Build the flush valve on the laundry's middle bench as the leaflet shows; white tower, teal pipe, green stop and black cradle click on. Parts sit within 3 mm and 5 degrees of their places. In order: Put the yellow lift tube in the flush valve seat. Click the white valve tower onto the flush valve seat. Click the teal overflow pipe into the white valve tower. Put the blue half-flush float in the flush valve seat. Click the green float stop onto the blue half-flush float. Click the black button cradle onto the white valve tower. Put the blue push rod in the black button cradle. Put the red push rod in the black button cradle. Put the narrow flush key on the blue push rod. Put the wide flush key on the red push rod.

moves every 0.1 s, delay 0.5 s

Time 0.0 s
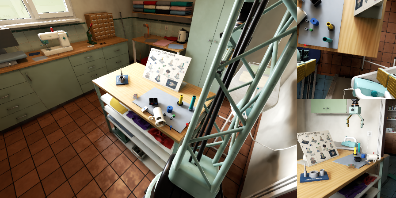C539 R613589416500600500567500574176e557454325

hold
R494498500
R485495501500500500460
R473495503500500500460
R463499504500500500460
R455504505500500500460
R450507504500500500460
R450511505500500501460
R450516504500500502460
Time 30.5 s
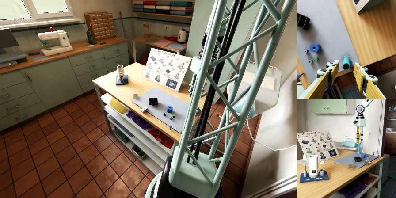C539 R577623407500600500595500530048e547454330

hold
hold
hold
R500500500500500500462
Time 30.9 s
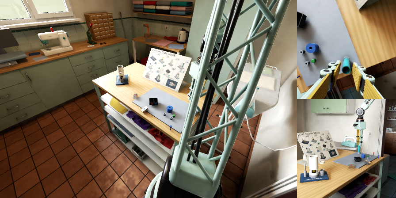C539 R577631407500600500595500530038e549457335

hold
hold
hold
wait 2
R500499500
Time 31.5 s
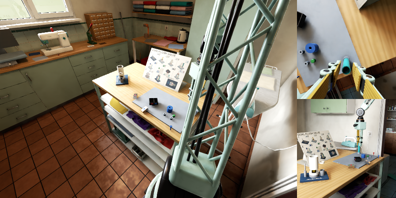C539 R577631407500600500595500530038e549457336

R500490500
R499478500
R497465501
R494458505
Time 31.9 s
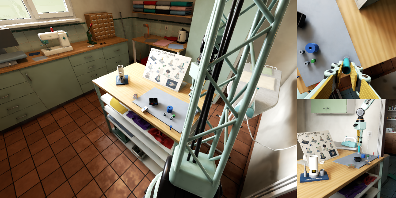C539 R577631407500600500595500530023e549457336

R485455511
R476456516499501500500
R468461521
R463467525499501501500
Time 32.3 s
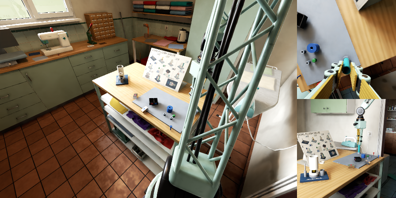C539 R577627407500600500595500530022e548455332

R460473528
R458476529500501502500
R457480529
R455482529501501502500
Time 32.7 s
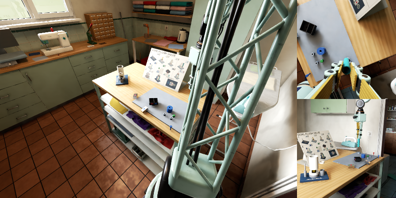C539 R572610410500600501595499530022e541451322

R454484531501502502500
R454486532
R454489531500501502500
R454490531501501502500
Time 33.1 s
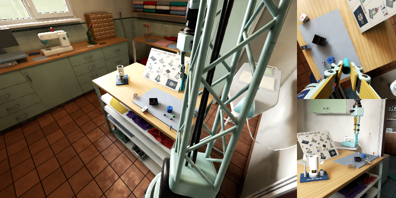C539 R555595422502600499596498528022e534450323

R454492531501501502500
R453493532501501502500
R453494532
R453495532501501501500
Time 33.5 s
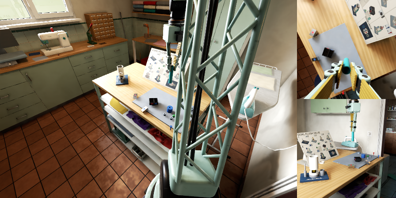C539 R536588435502600500597498526022e528452329

R453497531
R452497532501502502500
R452498532
R453499532
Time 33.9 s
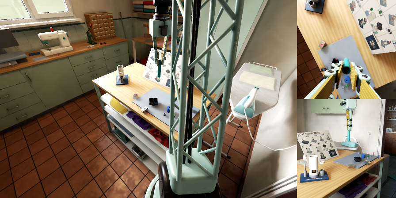C539 R516583448501600499597499525022e521456339

R452501532502501501500
R452502532
R452503532501501501500
R453503532501501502500
